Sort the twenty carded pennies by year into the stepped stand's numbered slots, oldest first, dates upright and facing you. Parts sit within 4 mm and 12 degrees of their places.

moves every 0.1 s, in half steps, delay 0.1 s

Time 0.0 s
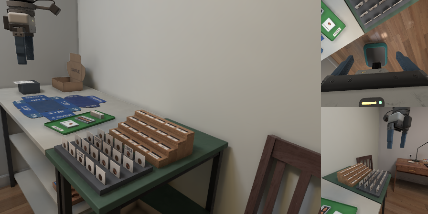C516 R400521420500600501533500406110e312449392

hold
B502500497
B506500490
B512500478
B519499463
B525499448
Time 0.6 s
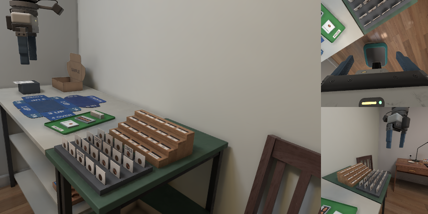C516 R406521418500600501530500405110e317449392

R501500498 B531498435
B536497423
R501500498 B541496412
R503502497 B545495404
B548494396
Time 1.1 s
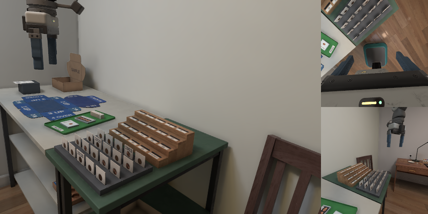C516 R429521398500600500511500401110e336449390

B550492390
B550491389
R500500500500502500500 B550490388
B552485398
B550485406
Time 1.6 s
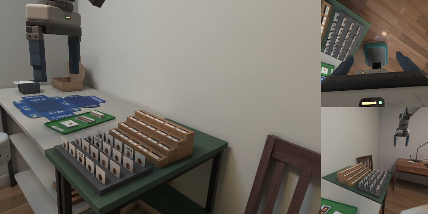C516 R452521356501600500477500403110e362449379

R500500500 B544487413
B543482429
B539479441
R501502498 B532480441
B528477453
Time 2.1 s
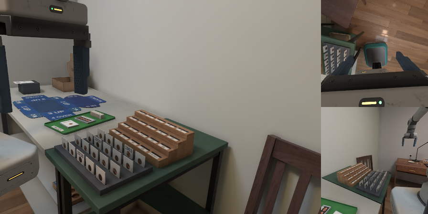C516 R462521320501600500451500413110e381449367

R500500500500498500500 B522475468
B514475475
B507474488
hold
hold
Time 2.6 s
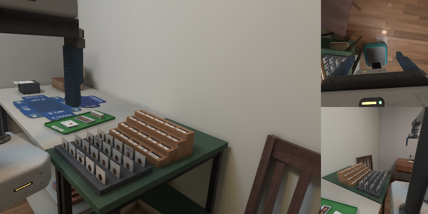C516 R464521306500600500444501417110e388449361

R499498504
hold
R500500500
hold
hold
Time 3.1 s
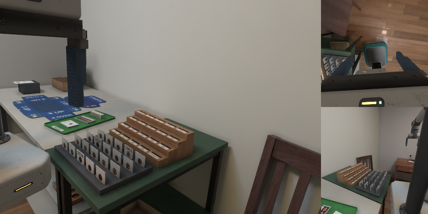C516 R465521307500600500445500417110e388449361

hold
hold
R500500502500500500460 B500500500
R504504507500498500460
R511514518500494498460
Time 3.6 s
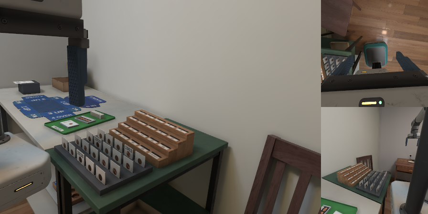C516 R466521308501600500446500416105e389449360

R516532548497484497460
R523546575496476493460
R534562597496468491460
R532570605496464491460
R524570614495462489460
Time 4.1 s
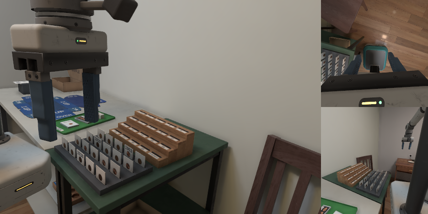C516 R472534328506600497466500406060e386448365

R520570614495464489460
R514570616497464488467
R506572616500462490500
R499572614499462488500
R493572613499462488500
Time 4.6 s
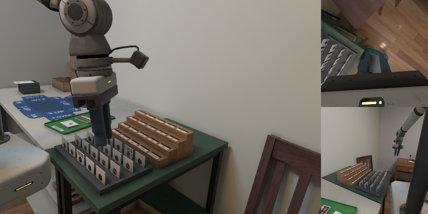C516 R475552357517599498497498400018e384448369

R487570613499462488500
R480570610500462490500
R473570606501462489500
R468570603501462489500
R466566595501466489500
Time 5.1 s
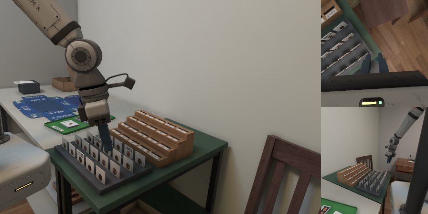C516 R469570385526597504529496405018e388448372

R467558582502470491500
R475542556502478493500
R485522531503486495500
R493508512
hold
